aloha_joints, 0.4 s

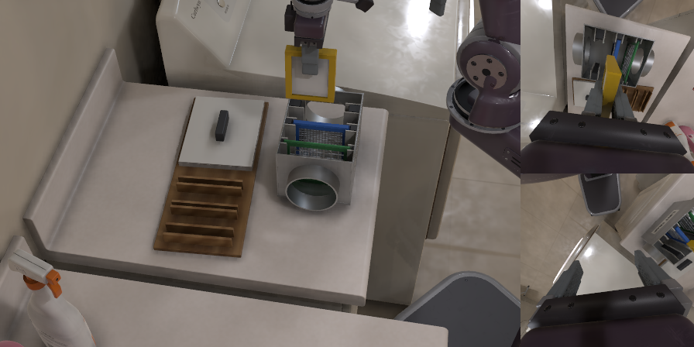R joints -42 5 15 119 0 40 42, 286 15 324, 0 0 -100, 0 100 0, 94. L joints 18 9 29 109 -2 33 25, 370 294 266, 0 2 -100, -67 74 1, 21. Torso joints 931. Base. Camera -406 953 1174, 53 -36 -77, -61 -79 -5
[0.314, 0.150, 0.515, 1.904, -0.029, 0.569, 0.445, 0.22, -0.735, 0.092, 0.269, 2.081, -0.002, 0.701, 0.736, 1.00, 0.931, 0.000, 0.000, 0.000]

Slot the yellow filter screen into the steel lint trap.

[0.198, 0.150, 0.535, 1.922, -0.007, 0.534, 0.541, 0.00, -0.735, 0.092, 0.270, 2.082, -0.001, 0.699, 0.735, 1.00, 0.931, 0.000, 0.000, 0.000]
